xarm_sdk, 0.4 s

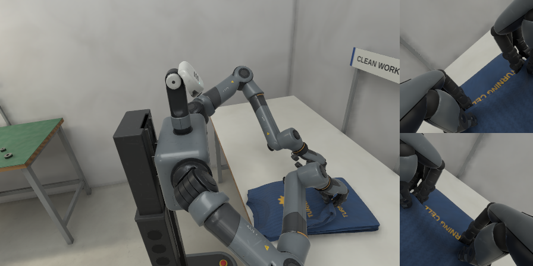R 575 -60 914, 6 10 -99, 99 15 7, 2, tips 13 34 125, 24 51 125, 6 53 126, -13 49 121. L 579 70 914, 6 -9 -99, -99 14 -7, 3, tips 19 -34 124, 24 -54 126, 6 -52 126, -13 -48 121. Base. Camera 128 -712 1655, -3 86 -51, 99 -3 -11
right.set_servo_cartesian([574.9, -59.9, 914.0, 176.0, -5.2, 99.2])
right.set_gripper_position(15)
right.move_thumb(13.4, 34.0, 124.5)
right.move_index(23.8, 50.9, 125.1)
right.move_middle(5.6, 53.4, 125.9)
right.move_ring(-12.7, 48.7, 121.3)
left.set_servo_cartesian([578.6, 70.1, 913.8, -176.1, -4.5, -98.5])
left.set_gripper_position(23)
left.move_thumb(18.9, -33.9, 124.5)
left.move_index(24.0, -53.5, 125.7)
left.move_middle(5.6, -52.4, 125.5)
left.move_ring(-12.7, -48.2, 121.4)
base.move(0.0, 0.0, 0.0)

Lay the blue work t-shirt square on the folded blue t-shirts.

right.set_servo_cartesian([602.8, -60.3, 909.4, 178.4, -5.0, 99.0])
right.set_gripper_position(0)
right.move_thumb(19.2, 58.7, 115.8)
right.move_index(23.0, 38.9, 120.5)
right.move_middle(5.6, 45.2, 122.2)
right.move_ring(-12.2, 48.0, 121.2)
left.set_servo_cartesian([606.4, 69.7, 909.2, -178.6, -4.4, -98.6])
left.set_gripper_position(0)
left.move_thumb(19.0, -56.8, 115.8)
left.move_index(23.0, -38.7, 119.6)
left.move_middle(5.6, -44.5, 121.4)
left.move_ring(-12.2, -48.1, 121.3)
